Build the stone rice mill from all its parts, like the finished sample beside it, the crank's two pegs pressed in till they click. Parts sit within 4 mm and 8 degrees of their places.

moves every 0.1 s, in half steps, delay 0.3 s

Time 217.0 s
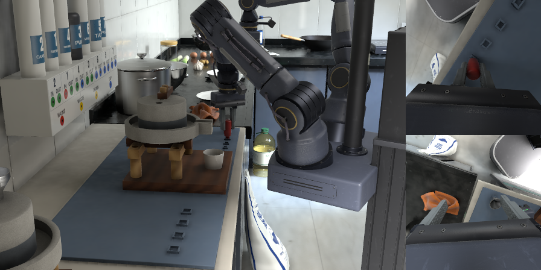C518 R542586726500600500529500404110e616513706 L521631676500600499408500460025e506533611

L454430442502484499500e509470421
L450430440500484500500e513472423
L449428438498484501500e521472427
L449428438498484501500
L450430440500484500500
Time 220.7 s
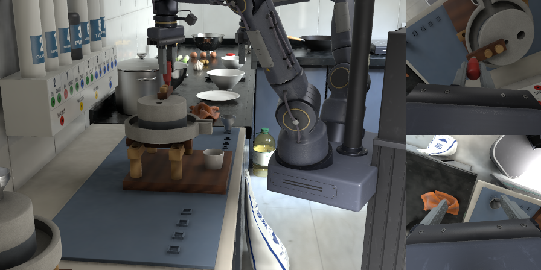C518 R542586726500600500529500404110e616513706 L474572622500600499439499420024e527513564

L502512499
hold
L502500499
hold
L502500499500500500517
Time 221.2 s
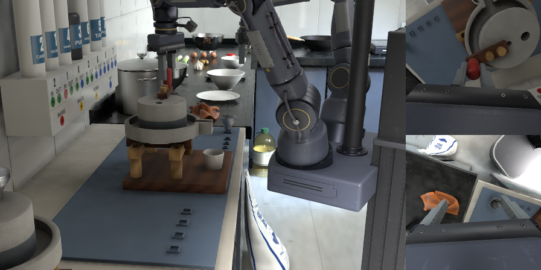C518 R542586726500600500529500404110e616513706 L474576622500600499440499420024e527513564

hold
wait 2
R505498504 L502494499
R518498524 L502468499
R534498547 L504440502
R543500558 L509424508e495502504
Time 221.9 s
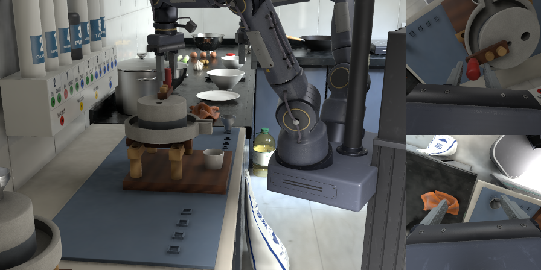C518 R542586726500600500529500404110e616513706 L474577622500600499440499420041e527513564

R540500558 L517426520500500500530
R524498532502500499500 L531470542
R510498510 L544514567
L550546575
L551560576
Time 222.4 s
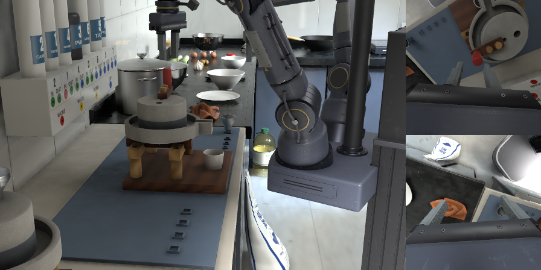C518 R550586739500600500529500404110e620513706 L477561625500600499440499420041e527513565

L550564575
L550564575
L550564575
L550564575
L550564575503498500500e467522557
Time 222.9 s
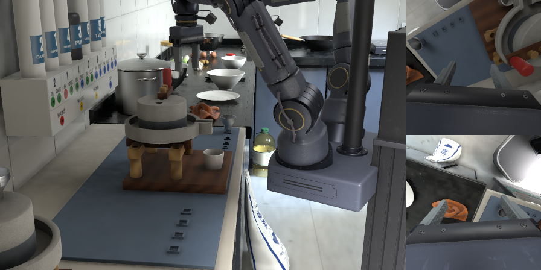C518 R550586739500600500529500404110e620513706 L490575646500600499440499420071e522515573

L550564575
L550564575
L550564575
L549562573
L549564573
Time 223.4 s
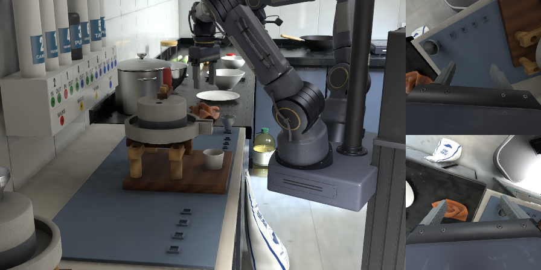C518 R550586739500600500529500404110e620513706 L503593667500600499440499420071e514519588

L550562575
L549560573
L544554562e502540570
L534544549
L520524527
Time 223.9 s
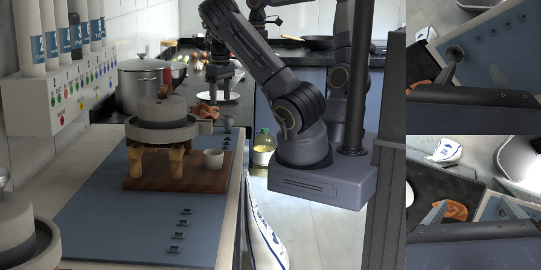C518 R550586739500600500529500404110e620513706 L517611688500600499440499420071e512528611

hold
L500498497
hold
hold
hold
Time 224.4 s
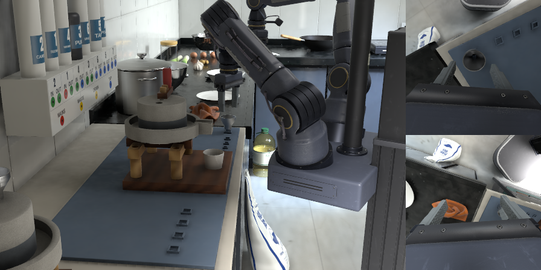C518 R551586739500600500529500404110e620513706 L523619697500600499440499420071e513535624

L498498497
hold
hold
hold
L500520497
L500542497
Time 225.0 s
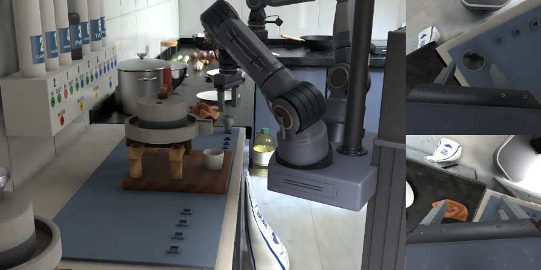C518 R550586739500600500529500404110e620513706 L522619697500600500440500420071e513534623

L499552496
L501546494502502499500
R500498497 L500528497
hold
hold
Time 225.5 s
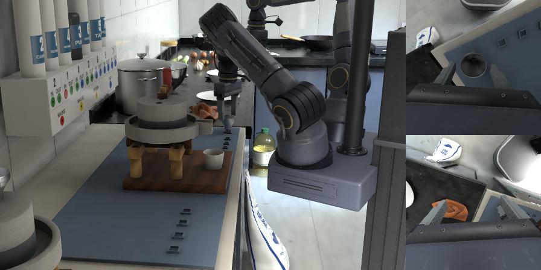C518 R550586739500600500529500404110e620513706 L522628697500600500440500420071e512537625

L500496497501500502476
hold
hold
hold
hold
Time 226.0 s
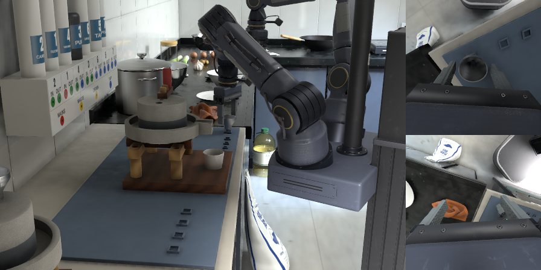C518 R550586739500600500529500404110e620513706 L522630697500600501440500420071e511538626

hold
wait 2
L501474494
L498448487
L489436461
L477442432e488462430
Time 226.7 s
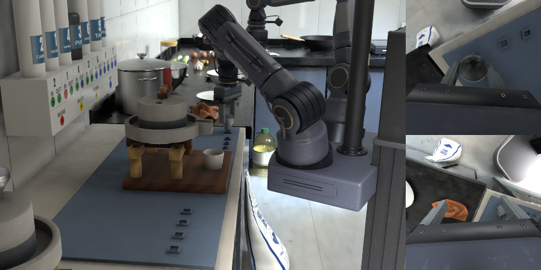C518 R550586739500600500529500404110e620513706 L522630697500600501440500420055e512538626

L471442417e487462415
L470444413
L471446414
L471446414
L470444413
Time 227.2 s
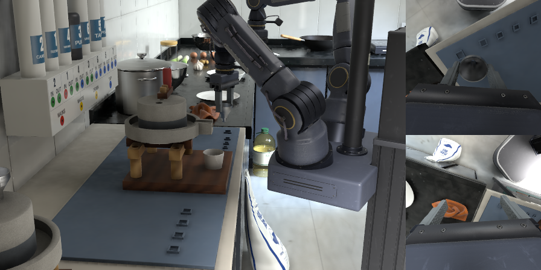C518 R550586739500600500529500404110e620513706 L518615684500600501440501420055e511529611

L470444413
L470444413
L471444414
L471446414
L471446414
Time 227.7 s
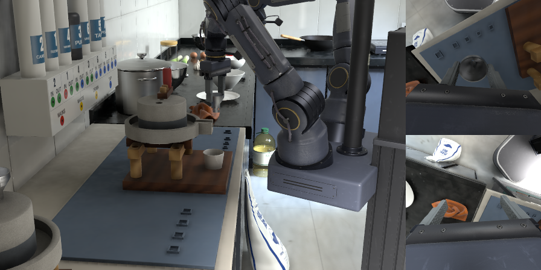C518 R550586739500600500529500404110e620513706 L510601661500600501440501420055e516518586

L471446414498498501500
L471446414
L471446414
L471444414
L471444414
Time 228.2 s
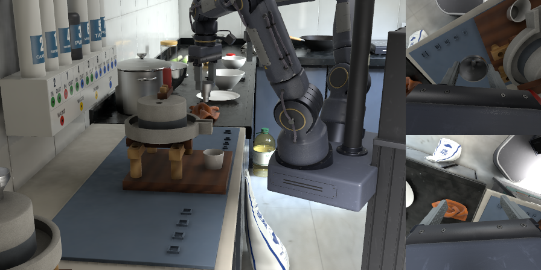C518 R550586739500600500529500404110e620513706 L501586638499600501440500420055e531511566

L471446414
L470446415
L469446414
L465454416
L457464418
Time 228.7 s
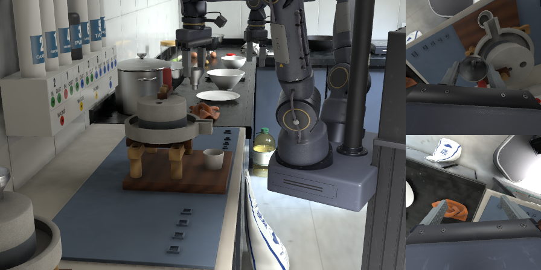C518 R550586739500600500529500404110e620513706 L493571615499600501440500420055e547508557

L440496435
L427528455
L435544476
L456542488
L479534495
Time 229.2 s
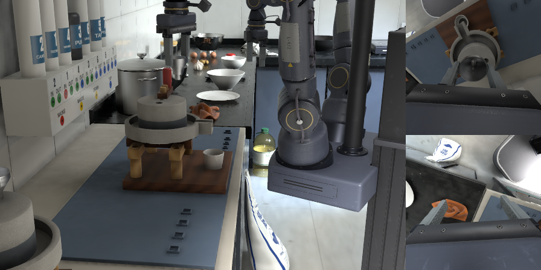C518 R550586739500600500529500404110e620513706 L481561593499600501440500420055e551508557

L496528498
L502514499
hold
hold
hold
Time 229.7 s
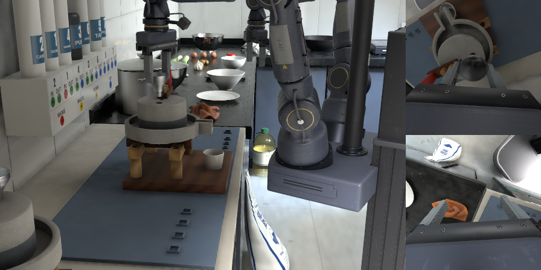C518 R550586739500600500529500404110e620513706 L470572590500600500440500420055e542509558

hold
hold
L504500502
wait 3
L502502499
L502506499
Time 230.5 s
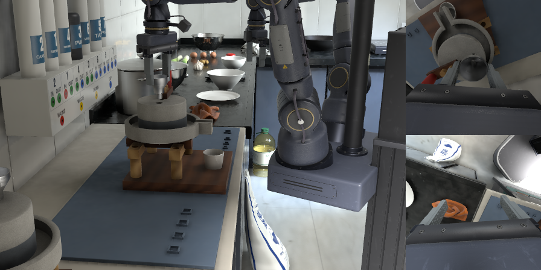C518 R550586739500600500529500404110e620513706 L471573590499600500440500420055e542509558

L502512499
L503516500
L502516499
L502516499
L503520500
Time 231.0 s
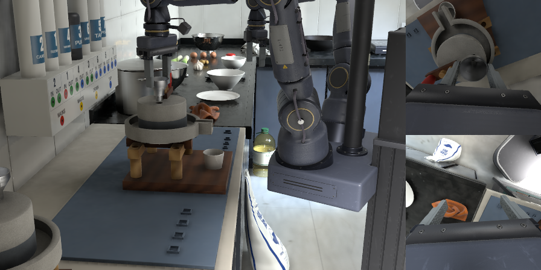C518 R550586739500600500529500404110e620513706 L471575590499600500440500420055e542509558

L503518500
L503510500
hold
hold
L503500500500500500517
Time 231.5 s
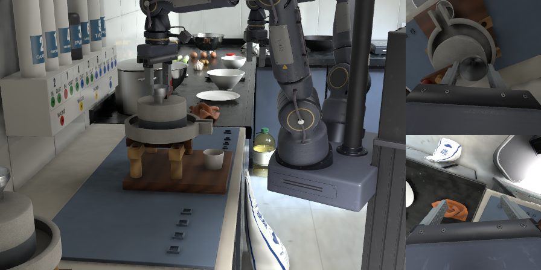C518 R550586739500600500529500404110e620513706 L471580590499600500440499420055e542509558

hold
hold
hold
hold
hold
L502486499
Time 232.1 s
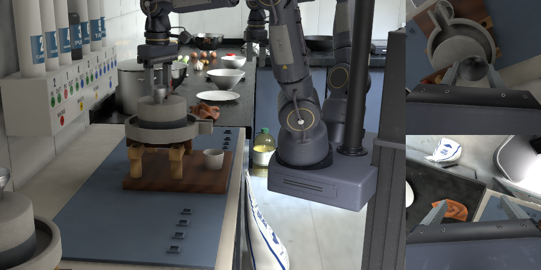C518 R550586739500600500529500404110e620513706 L471580590499600500440499420062e542509558

L502462499
L511446492
L529440479
L550450463
L569468452
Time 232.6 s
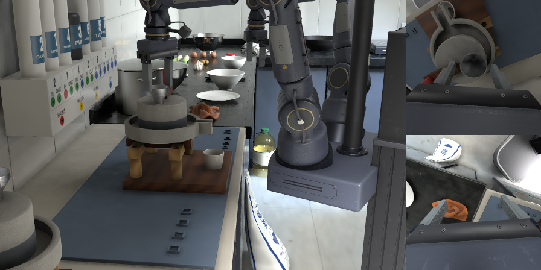C518 R550586739500600500529500404110e620513706 L471575590499600500440499420072e542509558

L577484446e591490502
L580488441
L582488442
L582488442
L580488441
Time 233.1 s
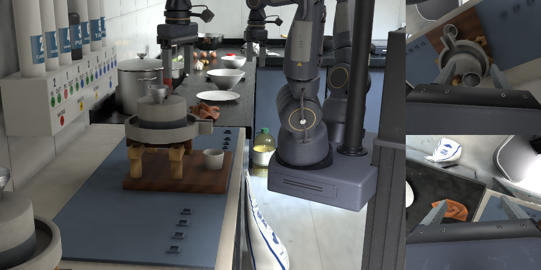C518 R550586739500600500529500404110e620513706 L487566579499600500440499420072e560507557

L580488443
L575490447
L563492454
L542494469
L519496486
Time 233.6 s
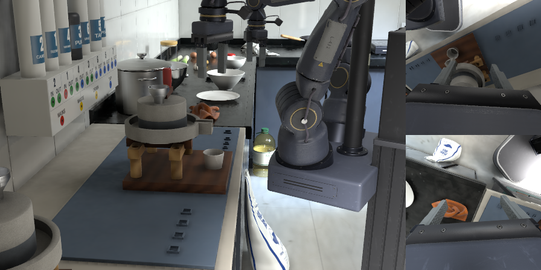C518 R550586739500600500529500404110e620513706 L508563563499600500440499420072e585509559

hold
hold
hold
hold
hold
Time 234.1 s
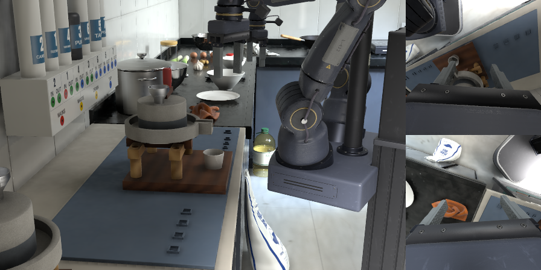C518 R550586739500600500529500404110e620513706 L515562558499600500440499420072e594511560

L500500497
hold
hold
hold
hold
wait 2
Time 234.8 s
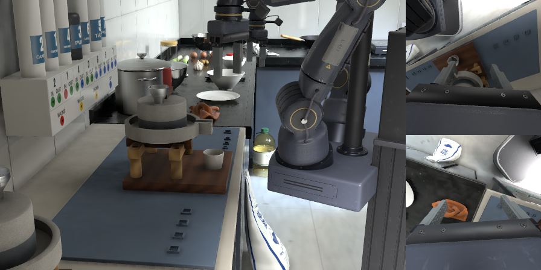C518 R550586739500600500529500404110e620513706 L515562558499600500440499420072e593511560

hold
hold
hold
hold
hold
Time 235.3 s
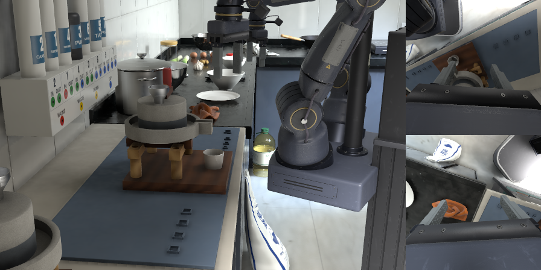C518 R550586739500600500529500404110e620513706 L515562558499600500440499420072e593511560

done
